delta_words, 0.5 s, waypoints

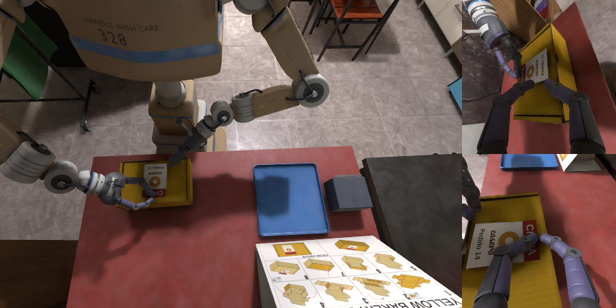R -225 702 131, 73 68 -8, -9 -1 -100, 2, tips 0 -10 146, 0 9 146. L -166 689 245, -70 49 -52, -6 69 72, 14, tips 0 16 146, 0 -15 147. Base. Camera 800, 4 93 37, 100 -5 0

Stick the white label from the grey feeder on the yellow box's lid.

R down 5 away 18 ccw 3 tipleft 1 close 1t500502500i500500500 L right 6 down 12 near 8 tipaway 2 open 1t500501500i500500500 B500500500
